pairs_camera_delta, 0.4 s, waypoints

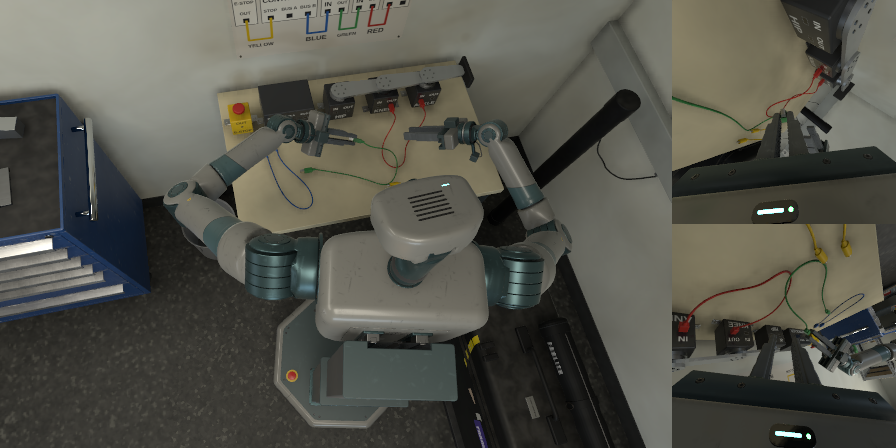R 235 -286 1464, -81 -11 57, -53 55 -65, 28. L 49 -271 1483, 78 0 62, 25 -92 -31, 12. Base. Camera 1395, 8 -35 -93

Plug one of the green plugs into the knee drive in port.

R: position x=+1 y=+0 z=+0 rotation rx=+0.1 ry=+0.0 rz=+0.0 | L: position x=+103 y=-26 z=-1 rotation rx=+20.6 ry=+15.8 rz=+14.9 grip=-12 | base forward=+0 left=+0 turn_left=+0.0
